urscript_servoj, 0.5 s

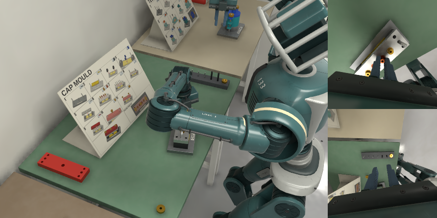R joints 128 73 -100 104 -72 112 -70, 379 -381 301, 0 0 -100, -97 -25 0, 24. L joints 100 19 -107 105 101 -71 36, 384 10 87, -7 -7 -99, -71 -70 10, 11. Torso joints 399. Base. Camera 61 967 1046, 29 -68 -68, -92 -40 1
servoj([2.2291, 1.2670, -1.7446, 1.8175, -1.2602, 1.9606, -1.2258]) # right
rq_move(199) # right
servoj([1.7480, 0.3306, -1.8638, 1.8249, 1.7616, -1.2390, 0.6335]) # left
rq_move(229) # left
set_torso([0.399])
set_base([0.000, 0.000, 0.0000])

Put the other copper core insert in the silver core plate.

servoj([2.2287, 1.2657, -1.7447, 1.8168, -1.2601, 1.9603, -1.2254]) # right
servoj([1.7592, 0.3078, -1.8782, 1.8331, 1.7315, -1.2471, 0.6691]) # left
rq_move(255) # left
set_base([0.000, 0.000, -0.0001])
